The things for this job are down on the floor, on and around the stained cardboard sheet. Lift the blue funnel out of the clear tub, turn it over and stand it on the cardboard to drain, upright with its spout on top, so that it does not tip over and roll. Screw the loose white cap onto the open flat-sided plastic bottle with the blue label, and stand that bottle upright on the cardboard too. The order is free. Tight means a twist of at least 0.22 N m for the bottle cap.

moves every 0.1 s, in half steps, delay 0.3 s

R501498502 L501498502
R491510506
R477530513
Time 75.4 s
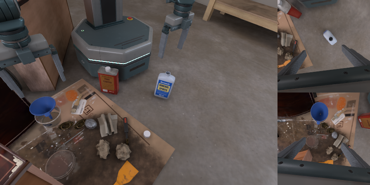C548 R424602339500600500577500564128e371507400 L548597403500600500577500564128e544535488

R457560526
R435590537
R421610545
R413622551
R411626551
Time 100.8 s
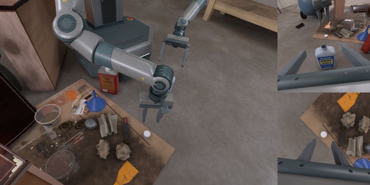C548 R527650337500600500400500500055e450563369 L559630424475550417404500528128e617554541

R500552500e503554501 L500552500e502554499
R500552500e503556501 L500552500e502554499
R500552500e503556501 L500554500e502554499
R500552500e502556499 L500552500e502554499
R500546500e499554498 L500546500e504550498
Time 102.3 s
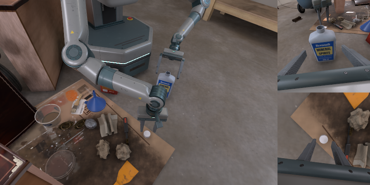C548 R527673337500600500400500500055e450587368 L559653424475550417404500528128e618577540

R498556501 L473552412
R500546500 L472548416
R500536500 L477540432
R498522501 L485524458
hold
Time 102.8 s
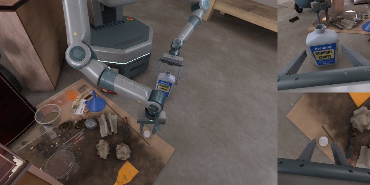C548 R527680337500600500400500500055e452590371 L556659414473550418405500531128e616583531

hold
R500500500
hold
hold
R500498500500500500492 L500500500500500500492
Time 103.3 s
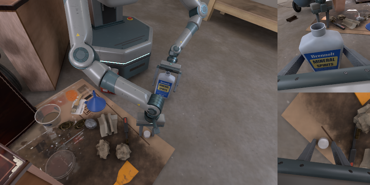C548 R527685338500600500400500500055e454591372 L553664405473550418405500531128e612587522

hold
R500498500500500500492 L500498500500500500492
L500498500
R500498500500500500492 L500498500500500500492
hold
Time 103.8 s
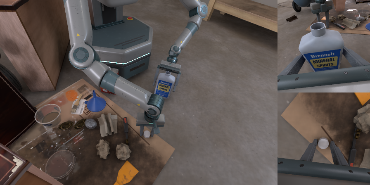C548 R527685338500600500400500500047e454591372 L553664405473550418405500531120e612587522

L500498500500500500492
hold
R500498500500500500492 L500498500500500500492
hold
R500484500500494500500 L498492494
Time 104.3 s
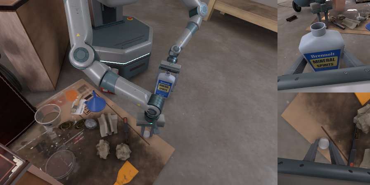C548 R527685337500600500400500500037e454591372 L553664405473550418405500531100e612587522

R498462501500486500500 L494482485
R497428497500474500500 L482472460
R492394497500462500500 L468464427499502498500
R492368497500452500500 L454466398
R490354497500446500500 L448476378
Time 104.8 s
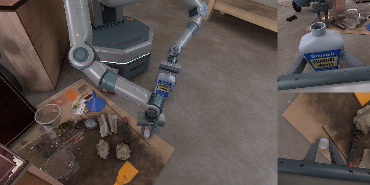C548 R527684338500600500400500498037e453591372 L553664405473550418405499531100e612587521

R490350497500444500500 L442486368500502500500
R490348497503444501500 L440492363
R490348497503442501500 L439494361
R487348494501440502500 L440496363
R477364492501434502500 L442494362
